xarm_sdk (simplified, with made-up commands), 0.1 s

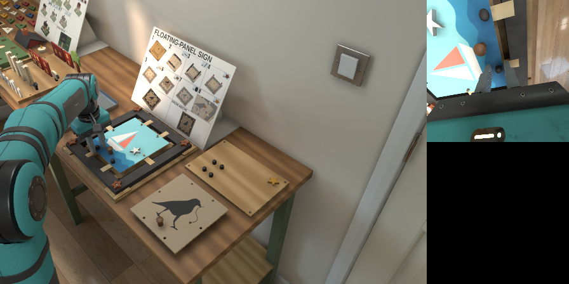R 699 -209 848, 0 0 -100, -36 93 0, 26. Base. Camera -246 -197 1642, 68 -31 -67, -41 -91 0
arm.set_servo_cartesian([699.4, -209.1, 847.6, 179.9, -0.2, -159.2])
arm.set_gripper_position(201)
base.move(0.0, 0.0, 0.0)

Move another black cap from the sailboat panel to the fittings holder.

arm.set_servo_cartesian([699.8, -208.5, 847.2, 179.8, -0.2, -159.2])
arm.set_gripper_position(0)
base.move(0.1, 0.1, 0.0)
